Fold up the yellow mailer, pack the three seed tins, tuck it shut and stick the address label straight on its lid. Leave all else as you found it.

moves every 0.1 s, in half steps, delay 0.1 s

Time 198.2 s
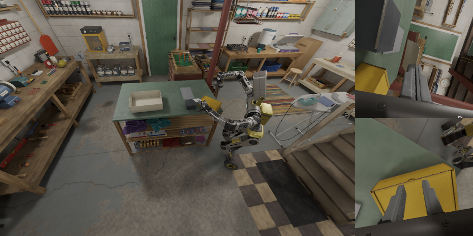C546 R631723585505600497575494435028e695678612 L570727541462514591493401513000e620695429

R474486479499532498500 L546504515493484497500
R469484475501538497500 L555500519493480497500
R466484474499548496500 L567500523492476495500e537406579
R463484476499556496500e470482462 L582500528492472495500e537422583
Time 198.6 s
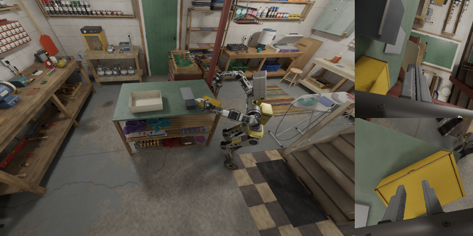C546 R625720581506600495557493418028e689676606 L580727544451518586490402515000e626674442

R465490482498562497500 L592502531492470495500e533444581
R467494490498562497500 L595502532491468494500e530460583
R472500497499562496500 L595502532491468494500e542460594
R474502500499564496500 L596500533491470494500e559458605
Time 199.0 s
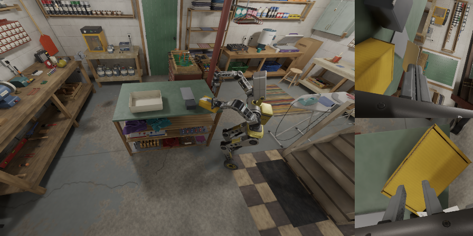C546 R618718577506599491515490402028e684674600 L600726550435525572483403518000e634663461

R473504503498564497500 L597500532491470494500e567466607
R473504503498562497500 L595500532492468495500e570478600
R473504503499562496500 L569520529492474495500e552500590
R473504503499564496500 L534544526495482496500
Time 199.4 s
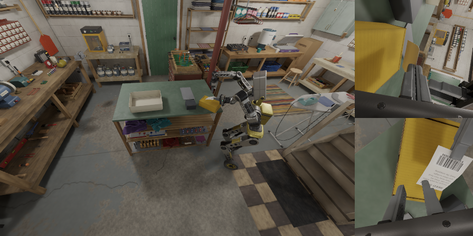C546 R612719578504599488469490406028e680674596 L620727557422531554477405520000e648659482

R472504501499564496500 L504556521e490540554
R473504503499564496500 L492556513e469550532
R473502503499562496500 L492546505500500500500e460550516
R473504503498562497500 L496538501e461548509
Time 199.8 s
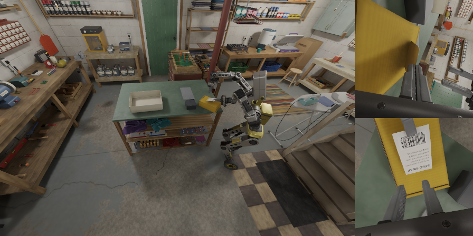C546 R607720579501599486429491431028e677675593 L621738561419532549474405520000e643668490

R473504503498564497500 L500522500e473532503
R473504503499564496500 L500508500
R473504503499562496500
R472502504499562496500
